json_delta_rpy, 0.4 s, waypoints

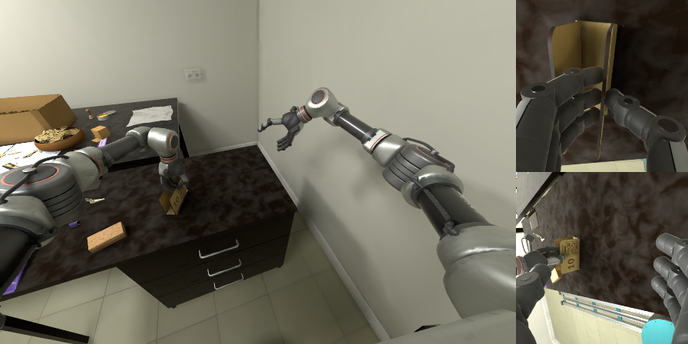R 771 -192 979, 31 66 -68, -1 -72 -70, 100, tips 0 -60 145, 23 58 147, 0 58 147, -23 58 147. L 733 227 803, 3 10 -99, -22 -97 -11, 0, tips 0 11 144, 23 -7 146, 0 -6 146, -23 -6 146. Base. Camera 132 -16 1362, 74 -14 -66, -18 -98 0

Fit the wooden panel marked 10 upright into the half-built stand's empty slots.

{"right": {"position": {"x": 0.4, "y": -0.3, "z": -1.2}, "rotation": {"roll": 0.0, "pitch": -0.3, "yaw": 0.2}, "grip": 0.80, "thumb": {"thumb_x": 0.0, "thumb_y": -0.3, "thumb_z": 0.3}, "index": {"index_x": 0.0, "index_y": 0.8, "index_z": -0.1}, "middle": {"middle_x": 0.0, "middle_y": 0.4, "middle_z": -0.1}, "ring": {"ring_x": 0.0, "ring_y": 0.8, "ring_z": -0.1}}, "left": {"position": {"x": 0.0, "y": 0.4, "z": -2.3}, "rotation": {"roll": 0.4, "pitch": 0.0, "yaw": 0.0}, "grip": 0.06, "thumb": {"thumb_x": 0.0, "thumb_y": 5.2, "thumb_z": 0.0}, "index": {"index_x": 0.0, "index_y": -5.9, "index_z": 0.0}, "middle": {"middle_x": 0.0, "middle_y": -6.4, "middle_z": 0.0}, "ring": {"ring_x": 0.0, "ring_y": -6.4, "ring_z": 0.1}}, "base": {"forward": 0.0, "left": 0.2, "turn_left": 0.0}}
